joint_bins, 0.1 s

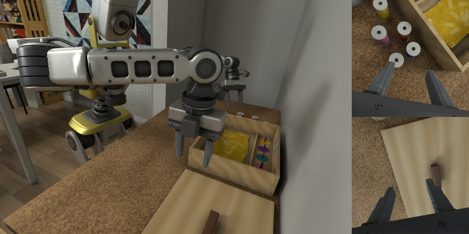R joints 110 27 -103 67 -72 93 -61, 545 -172 967, 0 0 -100, 98 17 0, 55. L joints 120 86 -119 104 103 -65 -24, 443 392 895, 37 -29 -88, -62 -78 0, 56. Torso joints 311. Base. Camera 714 -485 1241, -52 73 -44, 80 60 5

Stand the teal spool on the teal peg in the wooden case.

128 128 128 128 128 128 128 127 126 124 129 120 136 126 111 130 128 128 128 128
